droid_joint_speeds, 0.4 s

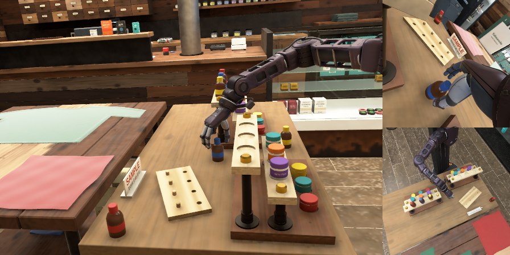R joints 91 79 -110 89 94 -34 -6, 498 -411 65, 0 0 -100, 97 24 0, 59, tips 12 3 105, 20 75 106, 5 75 105, -8 34 56, -18 33 50. Torso joints 625. Base. Camera 742 529 477, -16 -93 -34, -98 19 -7

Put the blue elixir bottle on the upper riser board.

[-0.10, -0.03, -0.02, -0.05, 0.02, 0.12, -0.03, 0.42, -0.001, 0.007, 0.000, 0.000, -0.008, 0.000, 0.000, -0.013, 0.000, 0.000, 0.000, 0.000, 0.000, 0.000, 0.000, 0.000, 0.000, 0.000, 0.000]
